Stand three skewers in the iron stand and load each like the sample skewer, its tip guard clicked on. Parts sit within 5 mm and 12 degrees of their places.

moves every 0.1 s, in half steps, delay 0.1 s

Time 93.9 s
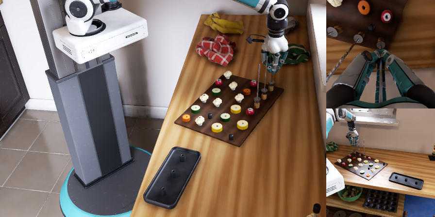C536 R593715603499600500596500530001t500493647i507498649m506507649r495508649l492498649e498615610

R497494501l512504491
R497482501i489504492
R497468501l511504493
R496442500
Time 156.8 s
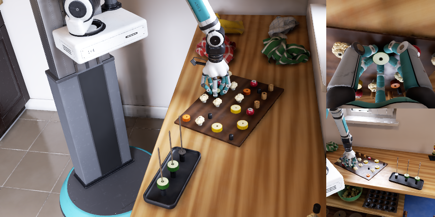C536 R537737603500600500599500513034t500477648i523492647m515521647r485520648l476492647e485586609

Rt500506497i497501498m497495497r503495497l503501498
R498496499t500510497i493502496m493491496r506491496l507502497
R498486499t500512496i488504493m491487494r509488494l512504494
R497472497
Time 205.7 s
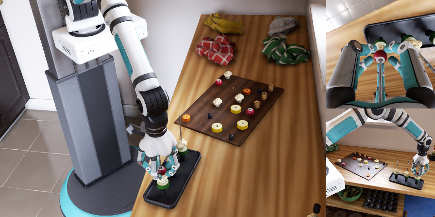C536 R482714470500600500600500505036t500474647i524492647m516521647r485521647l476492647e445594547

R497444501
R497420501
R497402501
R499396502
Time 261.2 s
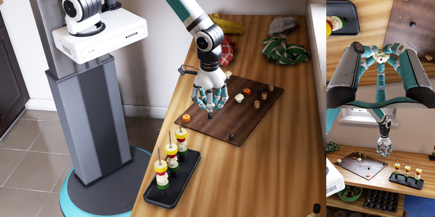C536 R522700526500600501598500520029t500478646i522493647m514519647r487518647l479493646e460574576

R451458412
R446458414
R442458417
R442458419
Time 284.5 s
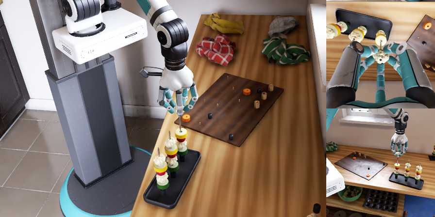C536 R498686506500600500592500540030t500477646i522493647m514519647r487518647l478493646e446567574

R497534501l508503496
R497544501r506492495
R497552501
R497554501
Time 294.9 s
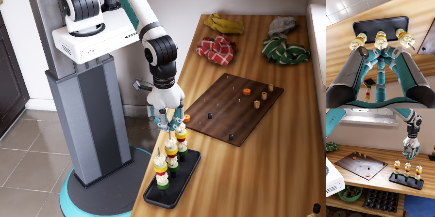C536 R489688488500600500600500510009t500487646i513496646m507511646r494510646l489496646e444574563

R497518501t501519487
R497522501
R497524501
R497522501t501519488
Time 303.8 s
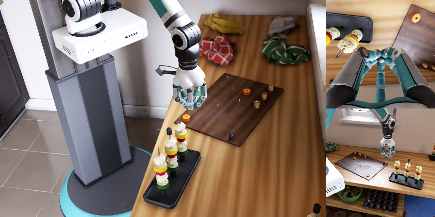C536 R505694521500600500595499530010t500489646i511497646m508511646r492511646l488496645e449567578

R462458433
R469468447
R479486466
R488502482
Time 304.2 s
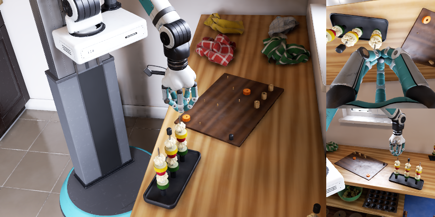C536 R498686508500600500595500530010t500489646i511497646m508511646r492511646l488496645e446567575

R494506493
hold
Rl519510486
hold
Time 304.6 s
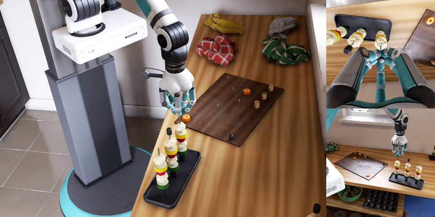C536 R498687506500600500595500530010t500489646i511497646m508511646r492511646l488496645e446567574

Rt500516490i477507483m484481483r515480483l521511485
R496506500t500517489i476507482m483480482r516479482l522511484
R496512500
R496518500
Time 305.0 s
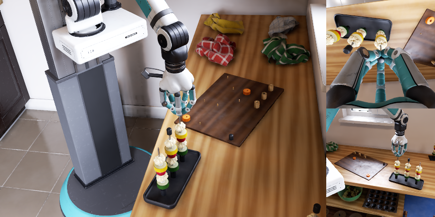C536 R497688506500600500595500530010t500489646i511497646m508511646r492512646l488496645e446568573

R496518500
R497522501
R497524501
R497522501
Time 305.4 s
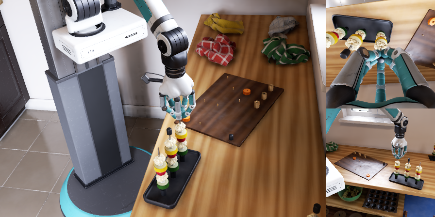C536 R498692506500600500595500530009t500489646i511497646m508511646r492512646l488496645e447569572

R495526502
R497524501t500517489m485479482r515479483l524507483
hold
R497514503
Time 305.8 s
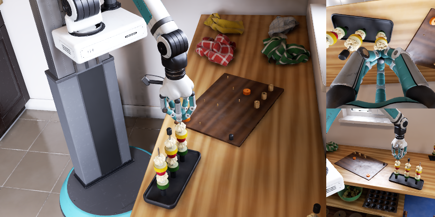C536 R498693506501600499595499530009t500489645i511497645m508510645r492511646l488496645e448570571

R495502502
R495492502
R497482503
R497482501
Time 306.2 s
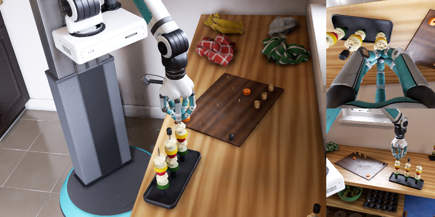C536 R497691506500600500595500530009t500489646i511497646m508510646r492511646l488495645e447569572

R497488501
hold
hold
R497502501
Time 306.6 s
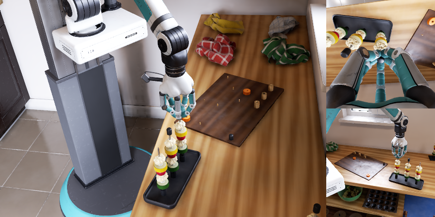C536 R497690506500600500595500530009t500489646i511497646m508510646r492511646l488495645e447569573

R497506501
R497508501
R497506501t500513492i481506488m488484488r512484488l518507488
R497504501t500505497i493502496m496494496r504494496l506502496
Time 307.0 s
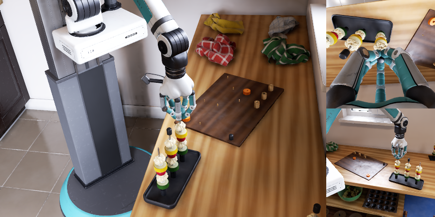C536 R497692506500600500595500530009t500489646i511497646m508510646r492511646l488495645e447569572

Rt500499500i500500499m500500499r499500500l500499500
Ri500500499m500500499
Rt500499500i500500499m500500499r500501500l500500499
Ri500500499m500501500l499500500
Rt500497500i502499500m501502500r499502500l497499500
Rt500496499i504499500m502503500r497503499l496499500
Rr497503499
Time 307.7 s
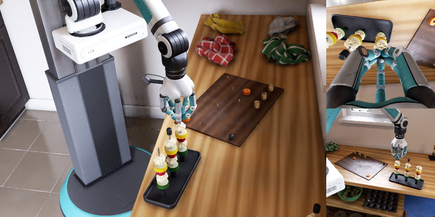C536 R497692506500600500595500530016t500486646i514496646m510513646r490514646l485494646e447569572

Rt500497500i503499500r499502500l498500500
R496494500t500497501i503499501r499502501l498500501
R496484500t500497501m501501501r500501501
R499472502i502499501m501501501l498500501
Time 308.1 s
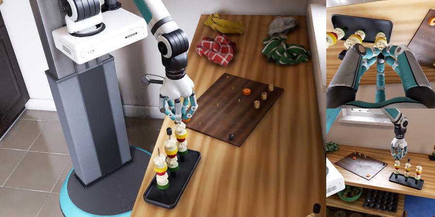C536 R497692506500600500595500530023t500482646i518495646m511515646r488516646l482494646e447569572

R507454505
R518446509
R535462520
R553492529
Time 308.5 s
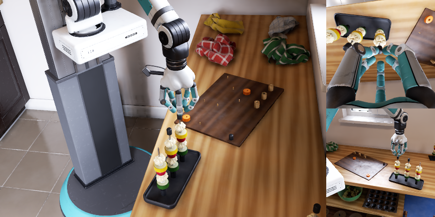C536 R500683508500600500595500530024t500480646i519494647m512516647r488517646l481494647e446566576

R570526536m500501500
R575552538
R577564539
R575568540
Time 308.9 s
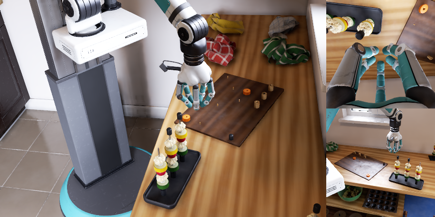C536 R516690516500600500595500530025t500480646i519494647m512517647r488517646l481494647e456572575

R573570539
R573570539
R569574538
R562578533
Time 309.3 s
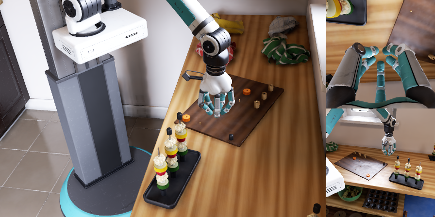C536 R532705524500600500595500530025t500480646i519494647m512517647r488517646l481494647e469584575

R546580525
R532574517
R513556510
R502534505
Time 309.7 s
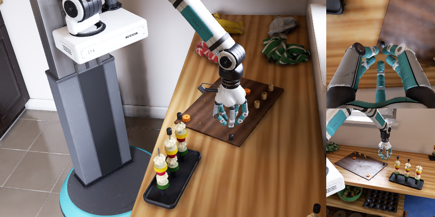C536 R542722529499600500595500530025t500480646i519494647m512517647r488517646l481494647e477595573

R497514501
hold
hold
hold
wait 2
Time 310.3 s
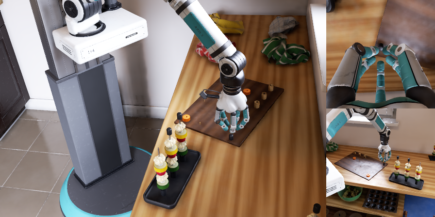C536 R542726529500600500595500530025t500480646i519494647m512517647r488517646l481494647e478596573

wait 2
R496508500
R496520500
R497538501
R497546501t500501500i498500500m499498500r501499500l502500500
R497542501t500505500i495501500m497496500r503496500l505501500
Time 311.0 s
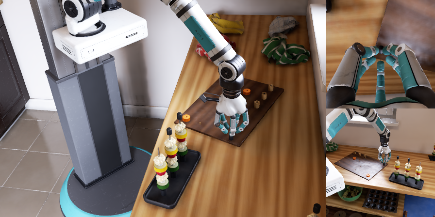C536 R542732530500600500595500530025t500480646i519494647m512517647r488517646l481494647e480601572

R498526499m497496500
R497512501t500505500i495502500m497495500r503496500l505502500
Rt500505500i495502500m497495500r503496500l505502500
Rt500505500i495502500m497495500r503496500l505502500
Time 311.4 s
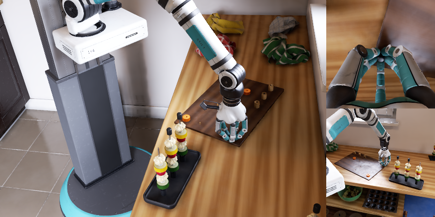C536 R542737529500600500595500530015t500485647i514495647m509513647r491513647l486495647e480604571

Rt500501500i498501499m499498499r501499499l502501499
Rt500506495i490503493m493491493r506491493l511503493
Rt500513491i482506487m488484486r511484487l519506487
R498496499t500517489i477508483m485480483r514480484l524508483
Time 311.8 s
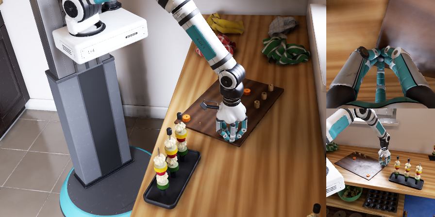C536 R542737530500600500595500530011t500487646i512496646m508511646r492511646l488496647e480604571

R498484499t500516490r513481485
R496470499i479508486
R492444493m487481485
R488424480i480508486
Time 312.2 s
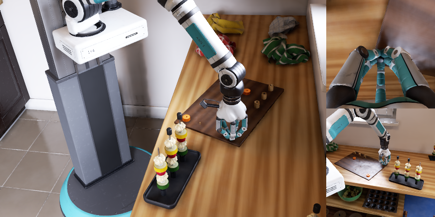C536 R542733529500600500595500530010t500488646i511496646m507510646r493511646l488496646e479600572

R478416457
R467422436
R460436416
R457448408
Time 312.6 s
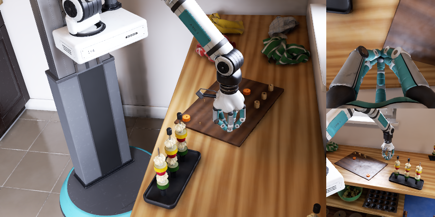C536 R537716518500600500595500530010t500488646i511496646m507510646r493511646l488496646e472593568

R452454408
R446454412499500502500r511480486l524507483
R438454418
R430454421
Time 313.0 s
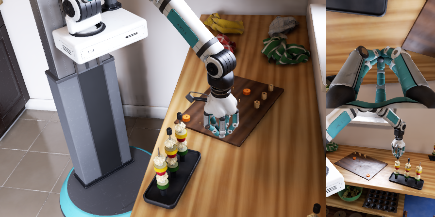C536 R527707498500600500595500530010t500488646i511496646m507510646r492511646l488496646e465592561

R423454429
R418454436
R412454444
R408454449
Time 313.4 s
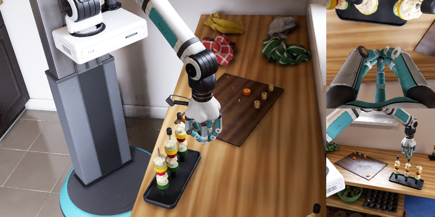C536 R511697483500600500595500530010t500488646i511496646m507510646r492511646l488496646e455588557

R404456456
R403458462
R412462468i480509486r512480485
R425470473
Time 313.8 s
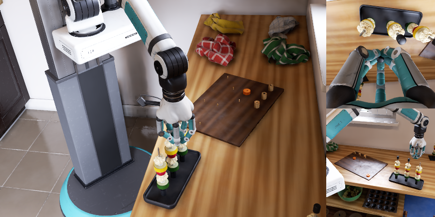C536 R491688474500600500595500530010t500488646i511496646m507510646r492511646l488496646e445583555

R449488482
R471504491
R488506497
hold
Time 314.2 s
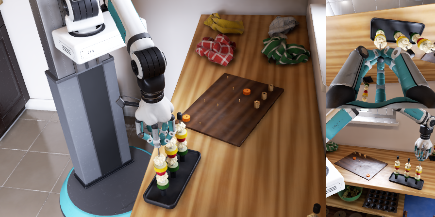C536 R481686470500600500595500530010t500488646i511496646m507510646r492511646l488496646e442582554

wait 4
R499498502
hold
R499498502
hold
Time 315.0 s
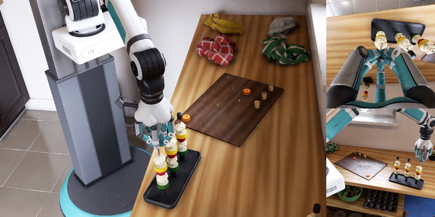C536 R481687470499600500595501530010t500488646i511496646m507510646r492511646l488496646e442582554

hold
R497506501t499516489i479510484m486480483r512478483l526508480
R497514503
R497520503m486479483l527508480
R497520501t499517490i478510484l526508480
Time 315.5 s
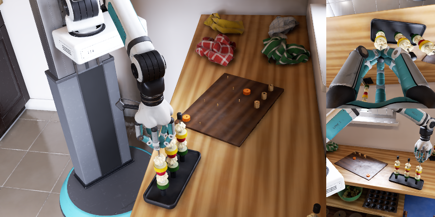C536 R481689470499600500595501530010t500488645i511497646m507511646r492511646l488496646e442583554

R497522501
R499522502
R499522502
R499528502
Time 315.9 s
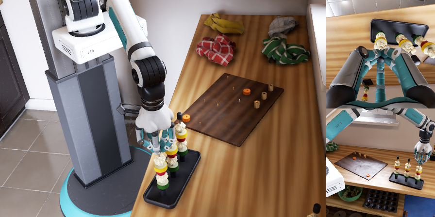C536 R481692470500600499595500530010t500488646i511497646m507511646r492511646l488496646e443584553

R497528501t500517489i476507482m485479482r515480483l524509482
R497524503
R496516505
R496504505
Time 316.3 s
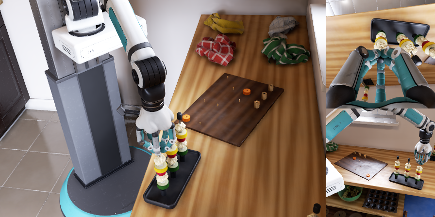C536 R481692469500600499595500530009t500488645i510496645m506510645r493511645l488496646e443585553

R496492505
R497484503
R497482503
hold
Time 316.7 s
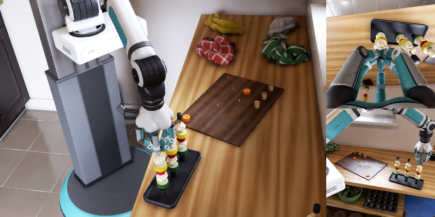C536 R481691470500600500595501530009t500488645i510496645m506510646r493511645l488496646e442583553

hold
hold
R499502502
R499506502
R499506502
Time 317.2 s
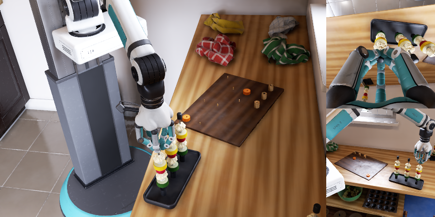C536 R481691470500600500595500530009t500488645i510496645m506510646r493511645l488496646e442584553

R498504499t500513492i482507488m488484488r511484488l520506487
R497502501t500504497i494502496m496494496r504494496l507502496
Rt500499500i500500499m500500499r499500500l499500500
Ri500500499m500501500
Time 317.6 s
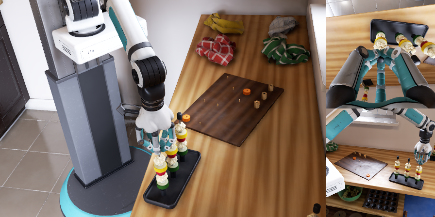C536 R481692470500600500595500530011t500487646i511495646m507511646r492512646l487496646e442584553

Ri500500499m500501500r500501500
Rt500500499l500500499
Rt500497499i502499499m501502499r499502499l498499499
Rt500496499i503499499m502502499r498503499l497499499
Rt500497500i503499500m502503499l497499500
